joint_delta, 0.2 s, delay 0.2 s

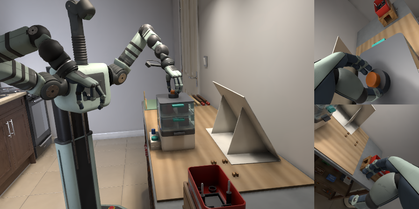R joints 156 62 48 108 61 -23 -69, 475 -293 296, 1 0 -100, 87 49 0, 49, tips 13 8 104, 20 70 105, 6 70 105, -9 33 55. L joints 156 33 37 116 37 -12 -28, 498 156 266, -1 -1 -100, -95 32 0, 40, tips 13 -13 105, 20 -65 105, 5 -67 105, -8 -34 50. Torso joints 756. Base. Camera 1087 -754 462, -59 78 -23, 80 59 -6

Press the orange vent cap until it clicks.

R500500500500500500500501t500500500i500500500m500500500r500500500 L500500500500500500500533t500518500i500482500m500483500r500501504 B500500500
